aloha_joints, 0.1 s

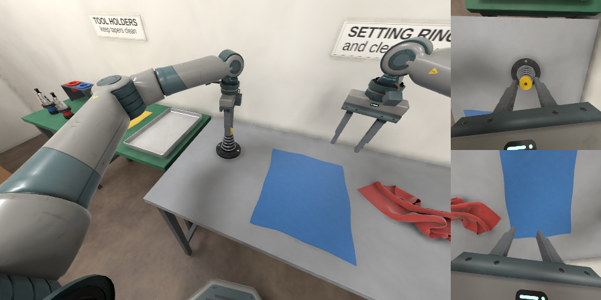R joints 102 49 -88 99 -81 100 -104, 609 -309 1000, 0 0 -100, 44 90 0, 59. L joints 93 22 -84 79 91 -98 -35, 694 104 946, 0 1 -100, 100 -3 0, 47. Torso joints 619. Base. Camera 138 14 1349, 72 14 -68, 18 -98 0
[1.630, 0.376, -1.467, 1.371, 1.590, -1.704, -0.606, 0.36, 1.777, 0.860, -1.529, 1.719, -1.408, 1.741, -1.808, 0.46, 0.619, 0.000, 0.000, 0.000]

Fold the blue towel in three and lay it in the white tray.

[1.633, 0.379, -1.472, 1.371, 1.597, -1.697, 0.012, 0.36, 1.777, 0.859, -1.530, 1.719, -1.408, 1.741, -1.808, 0.46, 0.619, 0.000, 0.000, 0.000]
